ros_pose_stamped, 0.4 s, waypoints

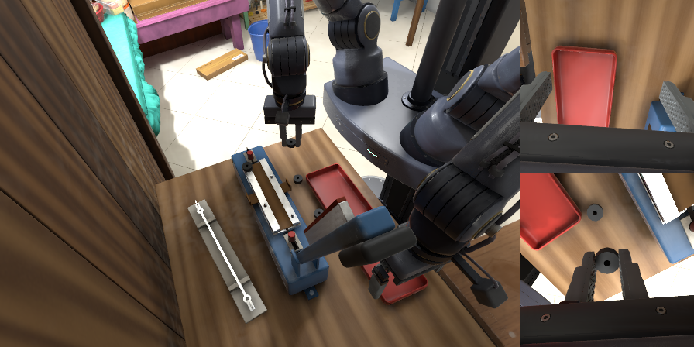R 378 -21 128, 0 0 -100, 81 -58 0, 22. L 390 366 126, 0 0 -100, 99 -13 0, 110. Base. Camera 658 457 666, -24 -60 -76, -88 47 -10
right_pose: {position: {x: 0.3782, y: -0.0210, z: 0.1285}, orientation: {x: 0.890, y: 0.457, z: -0.003, w: 0.001}}
right_gripper: {position: 0.0222}
left_pose: {position: {x: 0.3897, y: 0.3660, z: 0.1258}, orientation: {x: 0.752, y: 0.659, z: 0.000, w: 0.002}}
left_gripper: {position: 0.1100}
base: {forward: 0.0000, left: 0.0000, turn_left: 0.000}

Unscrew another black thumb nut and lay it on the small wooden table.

right_pose: {position: {x: 0.3665, y: -0.0411, z: 0.0802}, orientation: {x: 0.999, y: 0.036, z: -0.004, w: -0.001}}
right_gripper: {position: 0.0117}
left_pose: {position: {x: 0.3902, y: 0.3664, z: 0.1249}, orientation: {x: 0.751, y: 0.660, z: 0.000, w: 0.002}}
base: {forward: 0.0000, left: 0.0001, turn_left: 0.000}
